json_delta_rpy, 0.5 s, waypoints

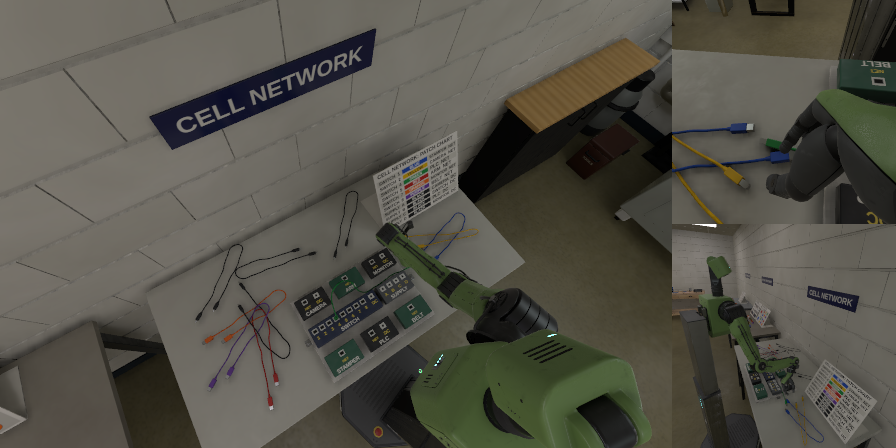R 326 -401 919, 1 -57 -82, -90 36 -26, 16, tips 15 25 124, 16 69 125, 6 43 74, -10 40 66. Base. Camera 292 145 2116, 26 -33 -91, -75 -66 2

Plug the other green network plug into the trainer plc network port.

{"arm": {"position": {"x": -22.9, "y": 21.4, "z": -8.2}, "rotation": {"roll": 0.5, "pitch": -0.3, "yaw": 0.0}, "thumb": {"thumb_x": 0.1, "thumb_y": -0.2, "thumb_z": 0.0}, "index": {"index_x": -0.2, "index_y": 0.2, "index_z": 0.0}, "middle": {"middle_x": 0.4, "middle_y": 0.0, "middle_z": -0.3}, "ring": {"ring_x": 0.0, "ring_y": 0.0, "ring_z": -0.5}}}
